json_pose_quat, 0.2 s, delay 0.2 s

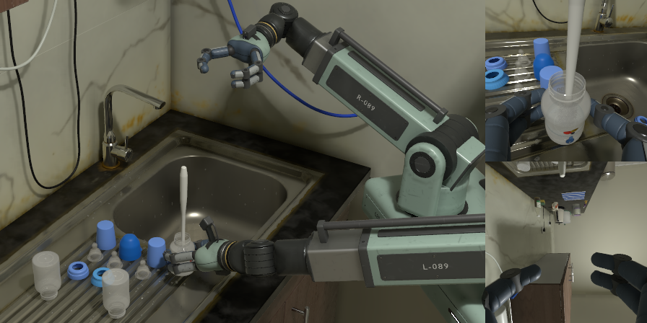R 470 -352 399, 75 64 -18, -65 76 -1, 56, tips 0 -37 134, 12 36 136, -12 36 136. L 557 -280 30, 44 -78 -44, -88 -48 -1, 45, tips 0 31 145, 12 -30 146, -12 -32 146. Camera 878 1050 1072, -27 -82 -51, -96 29 4
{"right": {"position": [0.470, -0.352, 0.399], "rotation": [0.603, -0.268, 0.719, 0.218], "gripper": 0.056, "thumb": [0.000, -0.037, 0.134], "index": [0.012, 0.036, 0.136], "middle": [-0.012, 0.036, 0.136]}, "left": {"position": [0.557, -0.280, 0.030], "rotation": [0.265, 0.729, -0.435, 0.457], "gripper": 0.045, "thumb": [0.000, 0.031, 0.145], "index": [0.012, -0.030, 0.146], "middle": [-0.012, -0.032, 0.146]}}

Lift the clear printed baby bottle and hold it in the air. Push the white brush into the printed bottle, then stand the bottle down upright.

{"right": {"thumb": [0.000, -0.037, 0.135], "index": [0.012, 0.036, 0.135]}, "left": {"position": [0.555, -0.278, 0.031], "rotation": [0.266, 0.728, -0.437, 0.456], "gripper": 0.052, "thumb": [0.000, 0.036, 0.145], "index": [0.012, -0.035, 0.146], "middle": [-0.012, -0.037, 0.146]}}
